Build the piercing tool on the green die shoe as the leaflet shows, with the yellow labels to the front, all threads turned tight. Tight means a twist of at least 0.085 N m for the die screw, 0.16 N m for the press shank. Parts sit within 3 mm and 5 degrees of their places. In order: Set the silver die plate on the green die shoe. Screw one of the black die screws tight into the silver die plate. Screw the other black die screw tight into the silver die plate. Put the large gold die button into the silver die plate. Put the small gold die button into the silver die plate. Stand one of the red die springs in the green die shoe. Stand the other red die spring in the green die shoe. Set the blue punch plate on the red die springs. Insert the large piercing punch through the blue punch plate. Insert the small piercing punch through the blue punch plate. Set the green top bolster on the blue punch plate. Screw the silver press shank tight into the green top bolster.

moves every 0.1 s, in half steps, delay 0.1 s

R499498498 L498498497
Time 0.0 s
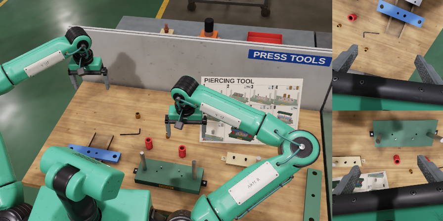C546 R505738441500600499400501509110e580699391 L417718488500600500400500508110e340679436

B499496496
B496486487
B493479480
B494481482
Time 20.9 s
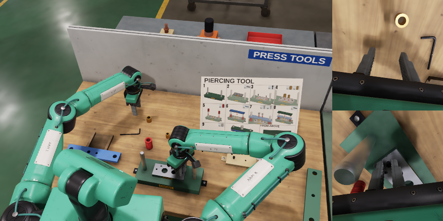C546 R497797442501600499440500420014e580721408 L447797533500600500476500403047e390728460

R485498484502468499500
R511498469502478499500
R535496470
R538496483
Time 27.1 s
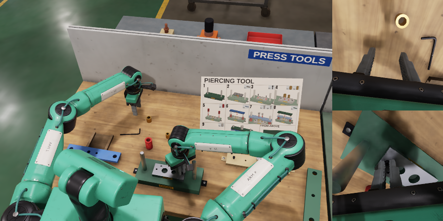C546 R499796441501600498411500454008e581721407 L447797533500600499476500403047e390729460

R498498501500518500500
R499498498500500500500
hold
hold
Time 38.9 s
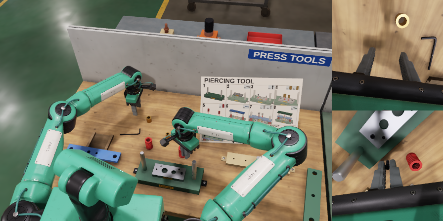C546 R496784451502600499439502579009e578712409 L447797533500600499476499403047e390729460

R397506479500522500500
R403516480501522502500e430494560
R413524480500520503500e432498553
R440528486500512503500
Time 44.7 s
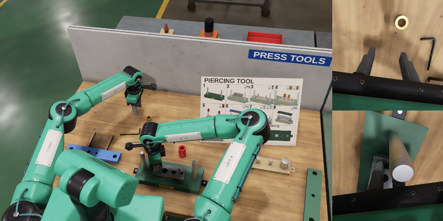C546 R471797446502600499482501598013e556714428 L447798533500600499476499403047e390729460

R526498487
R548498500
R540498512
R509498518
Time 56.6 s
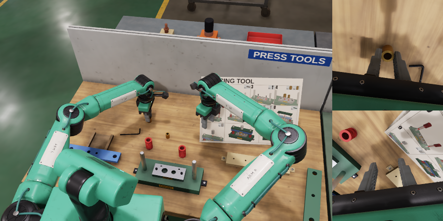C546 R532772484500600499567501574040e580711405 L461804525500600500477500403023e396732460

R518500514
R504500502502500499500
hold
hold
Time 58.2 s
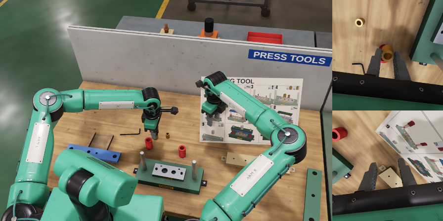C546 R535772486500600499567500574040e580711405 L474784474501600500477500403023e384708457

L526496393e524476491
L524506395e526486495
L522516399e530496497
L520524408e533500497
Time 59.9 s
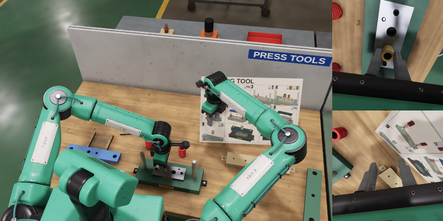C546 R535772486500600499567500574040e580711405 L481794446500600500477500403023e395706455

L498510497
L499510498
L499510498
L498508497
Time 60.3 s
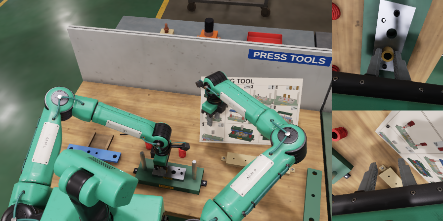C546 R535772486500600499567500574040e580711405 L481796445500600500477500403023e395707455

hold
L499498498
hold
hold
hold
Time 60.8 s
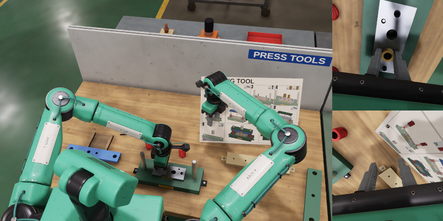C546 R535772486500600499567500574040e580711405 L481797445500600500477500403023e395707456

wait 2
L498498497500500500510
L498498497500500500509
R496498498 L497496500
R477496503 L496482501
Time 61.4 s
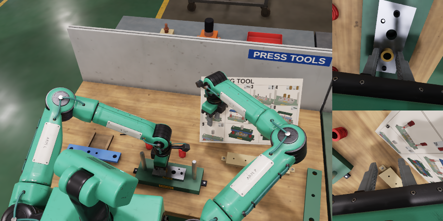C546 R535772486500600499567500574040e580711405 L481797445500600500477500403032e395707456

R451494508 L493460501
R423504515 L479436506
R404520520 L464420516
R396538520 L453412521
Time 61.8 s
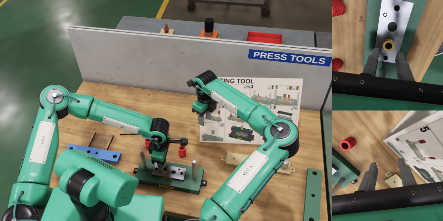C546 R518775490500600499567500574040e572711414 L476783448500600500477500403032e389701454

R401550519502500499500e437516559 L449414522500500500508
R402554518e435516556 L441424529
R404550517e432524556 L430436534500500500509
R404548517e430528553 L417456540
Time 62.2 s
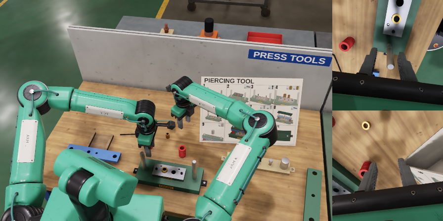C546 R500785494501600500567499574040e559714426 L464769454500600500477500403049e373694452

R407546517e429528548 L409476543501498502506
R435544511e446526535 L408492544
R468540505 L409500546
R493526501 L411510545e422520485
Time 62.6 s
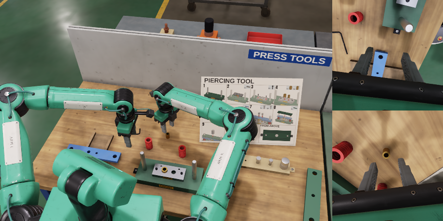C546 R485796498502600500567499574040e548719433 L442766465500600501478501402055e355696449

L412516544e426522484
L414518542e434524483
L415520541500500500500e438526483
R500498497 L434516532
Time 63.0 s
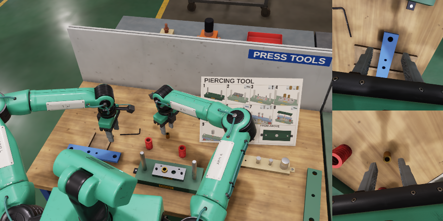C546 R486796498501600500567499574040e548720433 L426770474500600500478500402055e339700444

L456510522
L477506510
hold
hold
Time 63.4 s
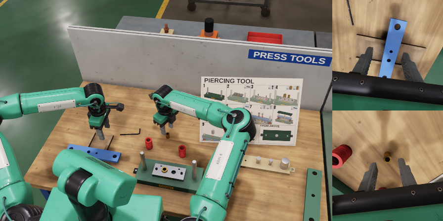C546 R486796498501600500567499574040e548720433 L420772477500600500478500402055e334703443

hold
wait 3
R503498498 L503498498
hold
hold
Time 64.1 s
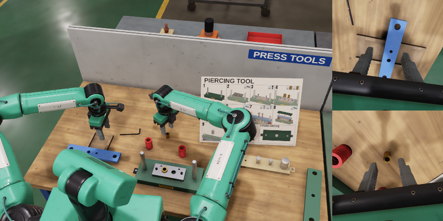C546 R486796498501600500567499574040e548720433 L420772477500600500478500402055e335702443

hold
R499516496
R498534497
R499540498
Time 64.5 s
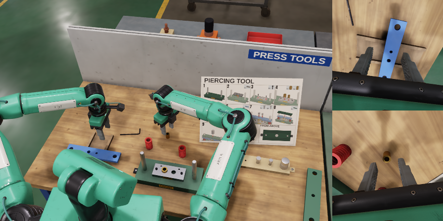C546 R486800497501600500567499574040e548722433 L420772477500600500478500402055e335702443

R500528500
R500514497
hold
hold
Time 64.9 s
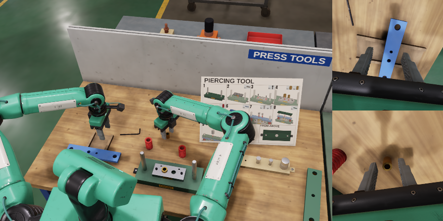C546 R486804498501600500567499574040e548724434 L420772477500600500478500402055e335702443

R500498497500500500460
hold
hold
hold
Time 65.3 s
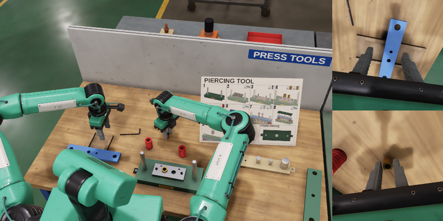C546 R486804498501600500567499574017e548724434 L420772477500600500478500402055e335702443

hold
hold
R503480490
R503460478
R506452449
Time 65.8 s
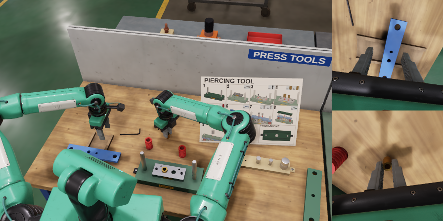C546 R486801496501600500567499574017e549722433 L420772477500600500478500402055e335702443

R508458420
R511462405e550466463
R513464400e549468462
R512470399e546474461
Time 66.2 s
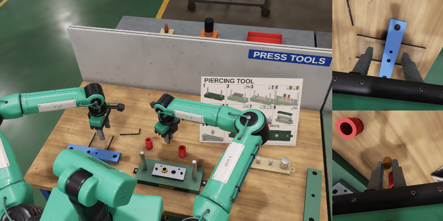C546 R488792477501600501567498574017e560714425 L420772477500600500478500402055e335702443

R511476397e542476462
R511484395
R511488397
R511492400
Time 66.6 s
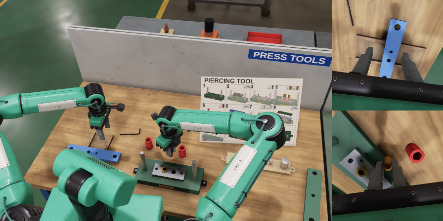C546 R490789453501600501567498574017e569710416 L420772477500600500478500402055e335702443

R511496410
R507510438
R503522472
R501518492
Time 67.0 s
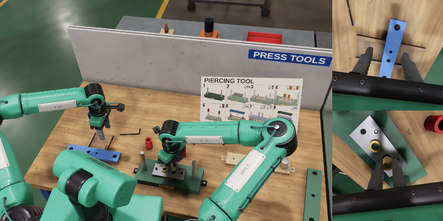C546 R492791442501600500567499574017e574710412 L420772477500600500478500402055e335703443

hold
hold
hold
R499500498
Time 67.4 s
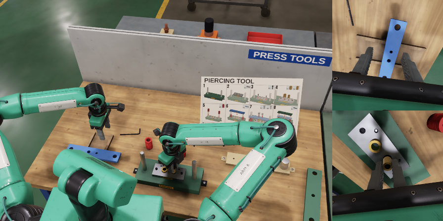C546 R492792442501600500567499574017e574711412 L420772477500600500478500402055e335702443

R499504498499500498500e492496506
R502508499
R502510499
R500510497
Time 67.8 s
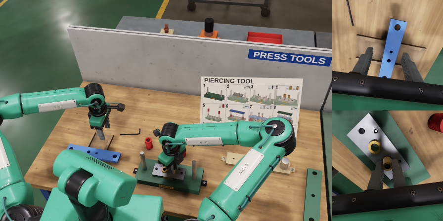C546 R492793442502600499567499574017e573711412 L420772477500600500478500402055e335703443

R500510497
R500510497
R500510497
R500510497
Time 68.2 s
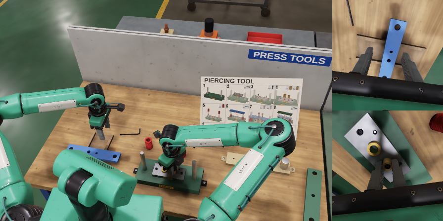C546 R492796442502600500567499574017e573712413 L420772477500600500478500402055e335703443

R500510497
R500506497
hold
R500498497
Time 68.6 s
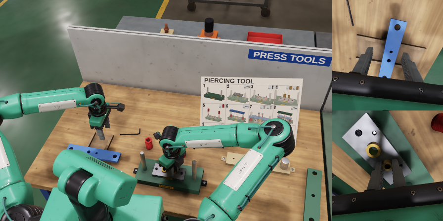C546 R492797442502600500567499574017e573713413 L420772477500600500478500402055e335703443

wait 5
R500498497500500500510
R500498497500500500509
hold
hold
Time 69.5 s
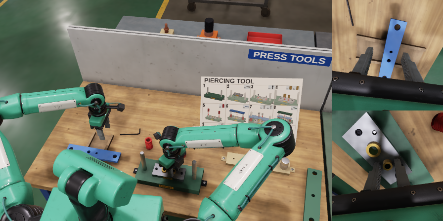C546 R492797442502600499567499574026e573713413 L420772477500600500478500402055e335703443

R501490502 L510496500
R508470507 L528492503
R523454523 L553494509
R546450545502500499503 L577502513
R565454563500500500509 L591512515
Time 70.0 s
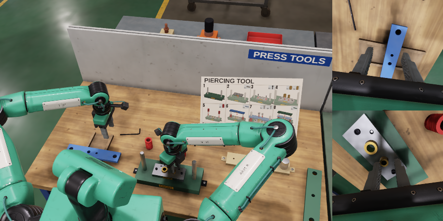C546 R495790446502600500567499574027e576710409 L428771479500600500478500402055e345702448

R570454570 L591526515500498500500e588510535
R570450572500500500509 L589536516e592516532
R568448571 L586540516e589524529
R568452571503500500508 L580542514e584532526
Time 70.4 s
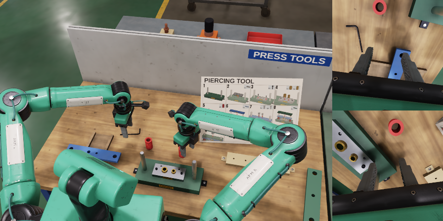C546 R510780461501600499567500574044e581709404 L448778482499600500479499402055e364705454

R570454572 L574546513e579530519
R570464572500500500504 L559544510e562530515
R570476572 L529538505
R561488564 L506528501
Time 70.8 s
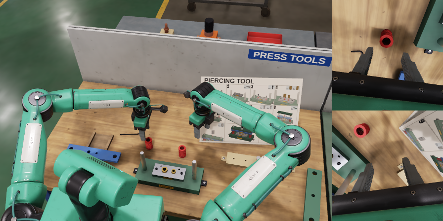C546 R526772477500600499567501574056e581709403 L463787485499600500479500402055e377711458

R543498548 L497512500
R525502529
R510502510
L498498497
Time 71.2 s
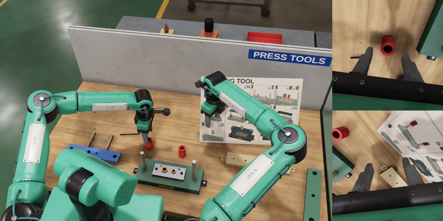C546 R535772486500600499567501574056e580711405 L463790486500600500479500402055e377712458

hold
hold
R499498498
hold
R496498498 L494498499
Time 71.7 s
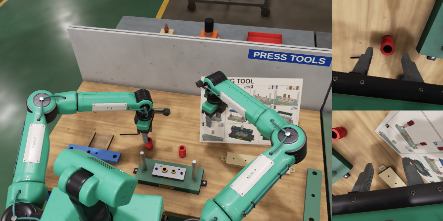C546 R535772486500600499567500574056e580711405 L463790485500600500479500402055e377712458

hold
hold
hold
hold
L499514498
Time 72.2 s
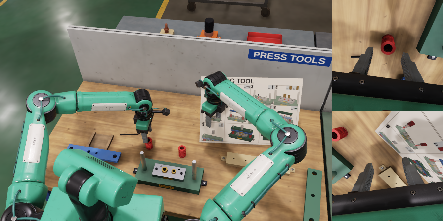C546 R535772486500600499567500574056e580711405 L462790486500600500479500402055e377712458

L499530498
L498534497
L499530498502500499500
L498526497
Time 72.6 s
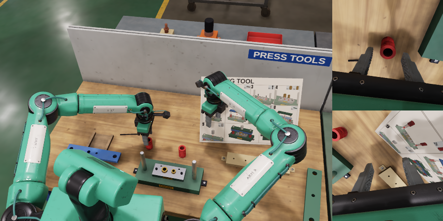C546 R535772486500600499567500574056e580711405 L463796486500600500479500402055e377715459

L498522497
hold
L497502500
L499498498500500500460
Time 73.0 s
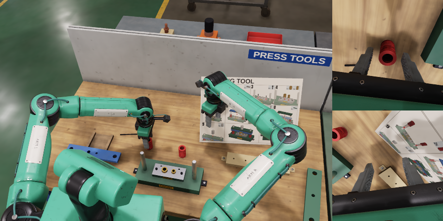C546 R535772486500600499567500574056e580711405 L463800485500600501479501402055e377717459

L499498498500500500460
L498498497500500500460
L496498498500500500466
hold
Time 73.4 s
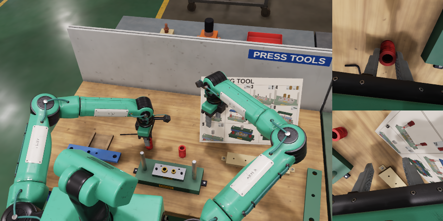C546 R535772486500600499567500574056e580711405 L463800485500600500479500402029e378717459

hold
L499498498
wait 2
L497474492
L498446484
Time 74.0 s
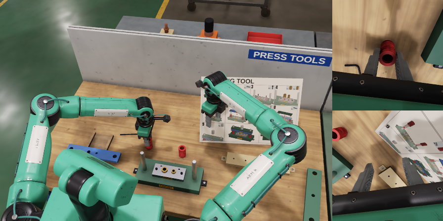C546 R535772486500600499567500574056e580711405 L462797485500600500479500402029e377716459

L496422465
L494410447e485444484
L493404439
L495402435
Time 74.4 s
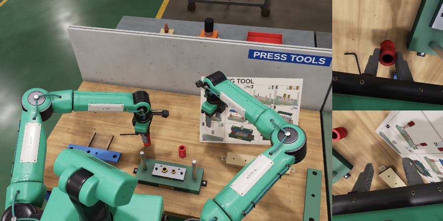C546 R535772486500600499567500574056e580711405 L462780476500600501479501402029e373705455

L494408431
L493414427
L491428418
L492446415e491460479
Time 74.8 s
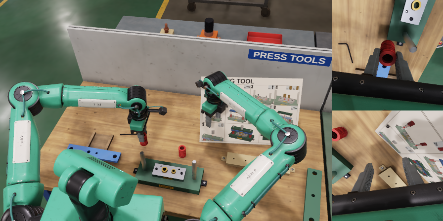C546 R535772486500600499567500574056e580711405 L460761458500600501479501402029e369694451

Re495496504 L494482434
L495512461
L496516482
hold
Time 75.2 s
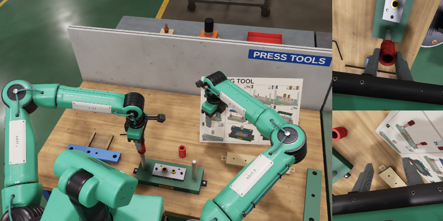C546 R535772486500600499567500574056e579710405 L460762451500600500479500402029e368691449

hold
hold
hold
hold
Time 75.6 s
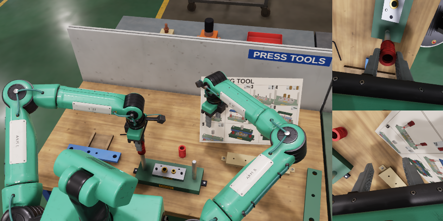C546 R535772486500600499567500574056e579710405 L460762451500600500479500402029e368691449

L499506498
L499514498
L498520497
L498524497
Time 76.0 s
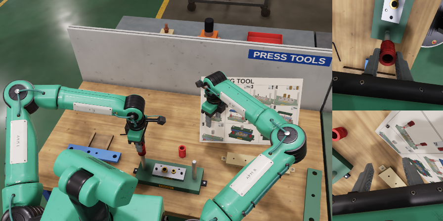C546 R535772486500600499567500574056e579710405 L460766451500600500479500402029e369692450

L498534497
L499540498
L499542498
L498542497
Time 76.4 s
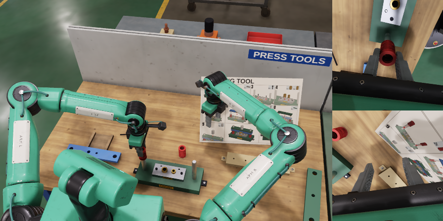C546 R535772486500600499567500574056e579710405 L460774451500600500479500402029e370696452

L498542497
L499542498e509518508
L497542500
L499540498
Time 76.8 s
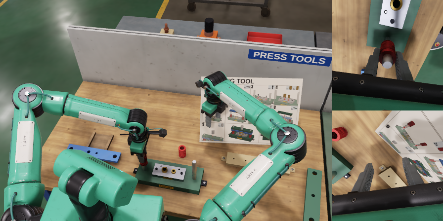C546 R535772486500600499567500574056e579710405 L460783451500600500479500402029e372700454

L499540498
L499540498
L499530498502500499500
L498518497
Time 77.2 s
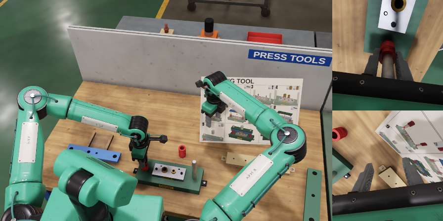C546 R535772486500600499567500574056e579710405 L460793451500600501479501402029e373705456

L498506497
hold
hold
L499498498
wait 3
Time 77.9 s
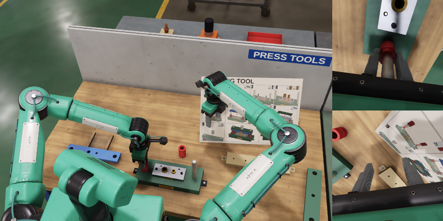C546 R535772486500600499567500574056e579710405 L460793451500600501479501402029e373705456

L499498498500500500515
L499500498
hold
L496500498
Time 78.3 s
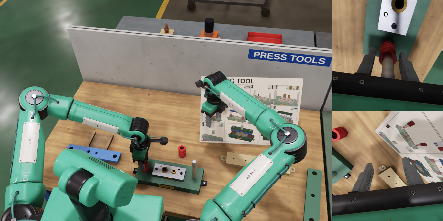C546 R535772486500600499567500574056e579710405 L460793451500600500479500402044e374705456

L496498498
hold
R489496496 L499488498
R469492486 L499470498
